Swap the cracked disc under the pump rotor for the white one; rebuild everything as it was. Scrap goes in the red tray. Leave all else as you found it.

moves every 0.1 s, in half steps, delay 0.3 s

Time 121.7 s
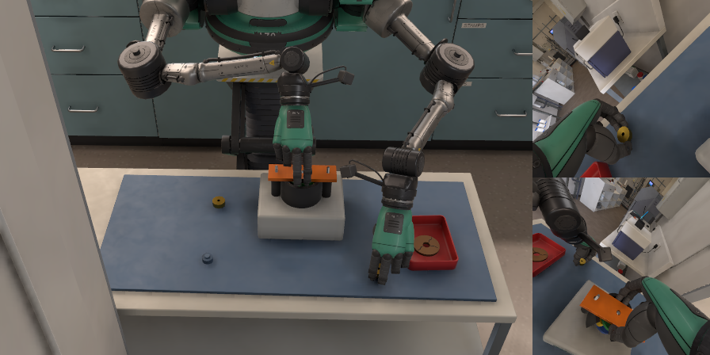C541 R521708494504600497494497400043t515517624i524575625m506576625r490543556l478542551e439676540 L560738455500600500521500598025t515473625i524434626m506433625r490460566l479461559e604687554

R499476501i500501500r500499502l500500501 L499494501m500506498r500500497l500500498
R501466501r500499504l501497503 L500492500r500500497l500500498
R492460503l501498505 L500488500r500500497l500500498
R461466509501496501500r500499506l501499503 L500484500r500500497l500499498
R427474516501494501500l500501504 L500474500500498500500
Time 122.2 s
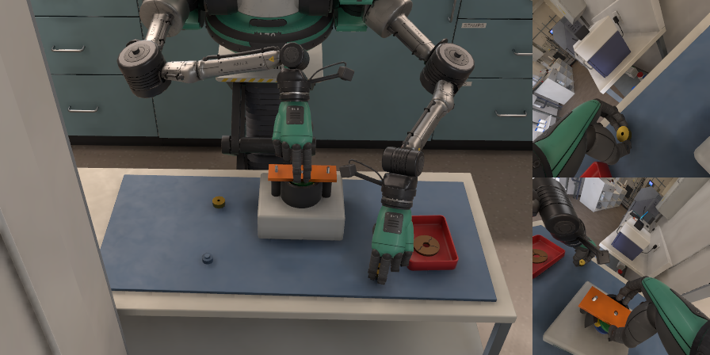C541 R521705495504600497494497400046t514516624i524577625m506577625r490542557l478541551e439676540 L560737455500600500521500598021t515471624i524435625m506434624r490460561l479461555e604687554

R404486519503492500500r500500504e406500526 L500454500500490500500r500499498l500499498
R394494521503492500500r500500502l500500503e398502538 L499432501500484500500
R392504523503492503500r500500502e396506547 L497408500499482499500
R394514523503492503500 L499396501499480499500r499499499l500499499
R403536520503492503500l501500501 L495392509500480500500
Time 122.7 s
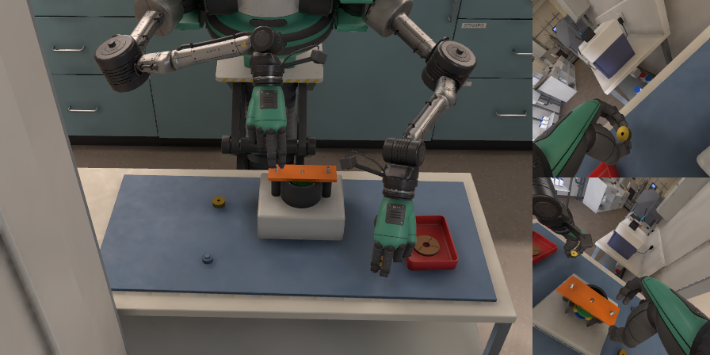C541 R505698498504600497498498400046t515516624i524577625m506577625r490541564l478540557e427674542 L560730455500600500516500599021t515471624i524435625m506434624r490459558l479459552e605685554

R414556517503492503500r500499501 L485396522501482501500
R434580514503492503500 L474406539500482500500r500499499
R456594511501492501500l500499501 L464422557501482499500e506472500
R479604508501492501500 L455446576501482499500e507478501
R492598503501492501500 L447468587503482500500e506488503
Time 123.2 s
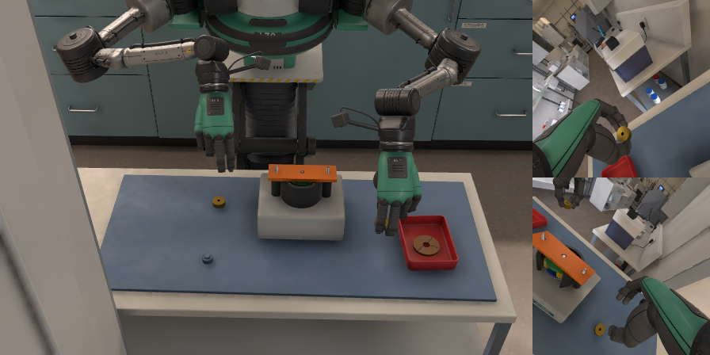C541 R480707503502600499506499400046t514516624i524577625m506577625r490540566l479540559e402677557 L558703458499600500499500600021t515471624i524435625m506434624r490458557l478458551e605676552

R500572500501494501500 L444488593503480500500e500500500
R500540500 L444500593500480500500e497502497
R501520501500498500500 L443514595503482500500e490506493
R500508500 L449522585503484500500
L464524557503486500500
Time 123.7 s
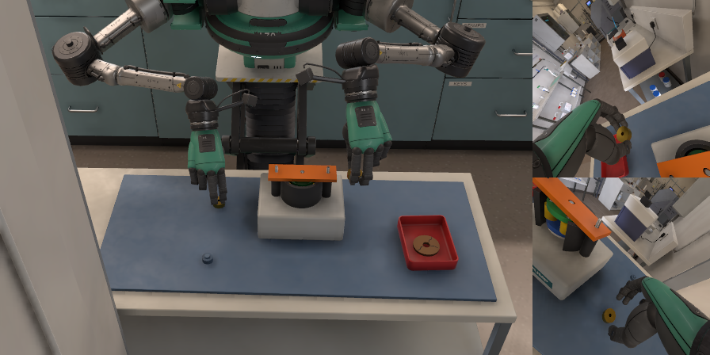C541 R475730504500600501512501401046t515516624i524577625m506577625r490540566l478539560e396685566 L545693479500600499481501598021t515471624i524435625m506434624r490458556l478458551e606672552

L479526530503490500500
L493516510
L497508503
hold
hold
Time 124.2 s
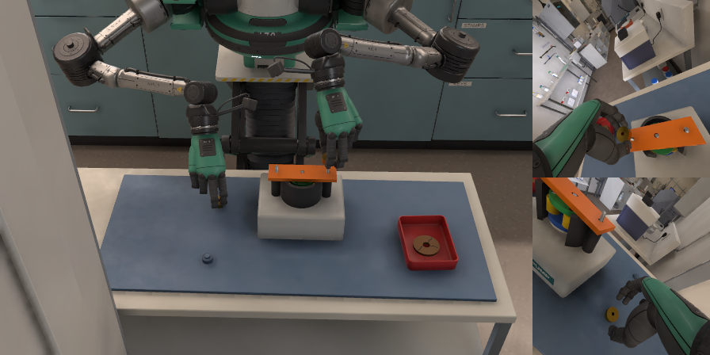C541 R475732504500600500513500401046t515516624i524577625m506577625r490540566l478539560e396686567 L535698494500600500469500595021t515471624i524435625m506434624r490458556l478458551e604675551

Rt500501500i499499500m500499500
Rt501502500 L501500501
Rt501507499i499497499m500497499r500501499l501500499 L502502504
Rt500503500i500497500m500497500r500501500l501500500 L502506504
Rt500503500i500498500m500498500 L500508503
Rt500498500i500501500m500500501 L501510501
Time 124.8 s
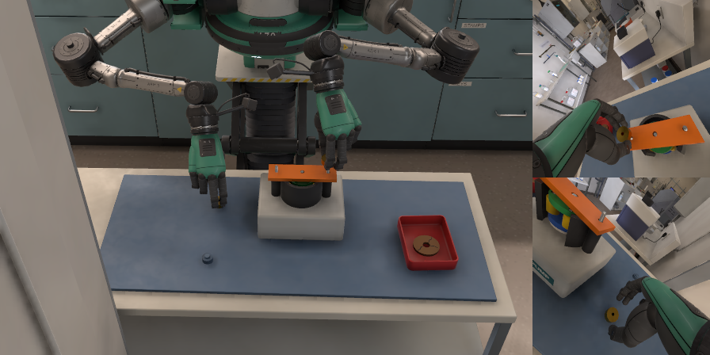C541 R475732504500600500513500401044t515518624i523576625m506576625r490540566l478539560e396686567 L535699495500600500469500595021t515471624i524435625m506434624r490458556l478458551e604675551

Rt500501500i500499500m500499500 L500510500
Rt500499500 L500510500
Rm500499500 L500510500
L501510501
L501510501
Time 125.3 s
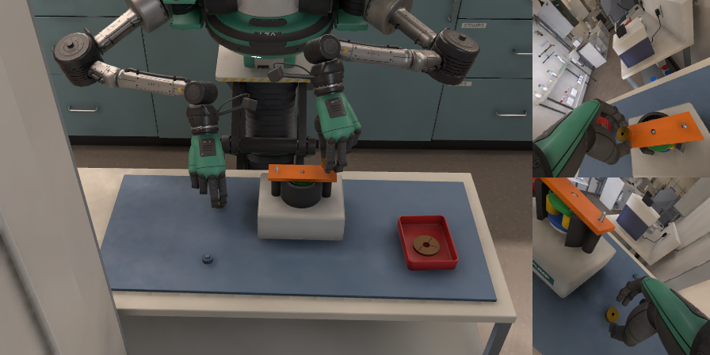C541 R475732504500600500513500401039t515520624i523574625m506574625r490541566l479539560e396686567 L535701495500600500469500595021t515471624i524435625m506434624r490458556l478458551e604676551

L499508501
L499504501
hold
L500498500
hold
